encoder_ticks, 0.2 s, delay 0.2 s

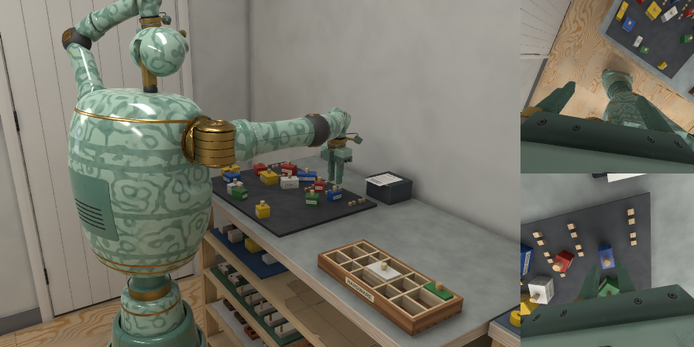R joints 95 20 -99 44 125 -99 70, 640 -242 93, 0 -1 -100, -29 -96 1, 29. L joints 168 51 -106 110 -93 141 -172, 287 240 485, 10 0 -100, 0 -100 0, 110. Torso joints 337. Base. Camera -712 -1022 680, 72 60 -34, 64 -77 -1
3125,2281,922,2544,3471,926,2846,29,3962,2626,844,3299,984,3656,91,110,337,0,0,2048

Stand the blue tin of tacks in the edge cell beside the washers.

3093,2265,927,2511,3446,958,2818,29,3962,2626,845,3299,984,3656,91,110,337,0,0,2048
